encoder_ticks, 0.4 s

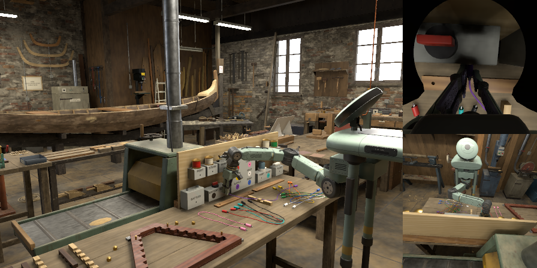R joints 24 103 -84 89 90 -90 64, 796 204 58, 25 1 -97, 3 -100 0, 13. Torso joints 589. Base. Camera -393 1553 698, 71 -68 -16, -70 -72 -2
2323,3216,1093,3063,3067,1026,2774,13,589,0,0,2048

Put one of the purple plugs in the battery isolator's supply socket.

2323,3216,1093,3062,3067,1025,2779,28,589,0,0,2048
